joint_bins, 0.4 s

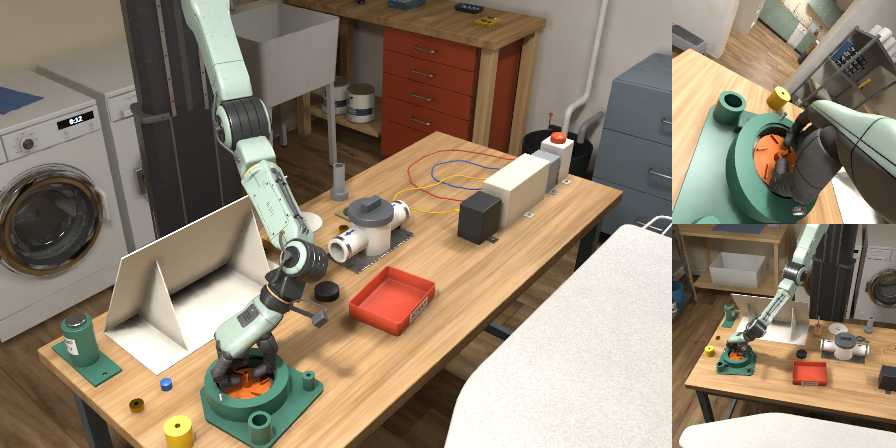R joints 6 38 33 -42 -76 99, 672 -201 884, -4 -6 -100, -6 -100 6, 12, tips 23 34 128, 24 76 130, 8 53 79, -13 51 70. Torso joints 832. Base. Camera 1579 -527 1819, -73 43 -53, 51 86 -1

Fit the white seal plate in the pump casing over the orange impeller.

124 116 181 132 96 108 55 127 121 128 126 135 128 128 128 134 128 126 134 128 128 128 128
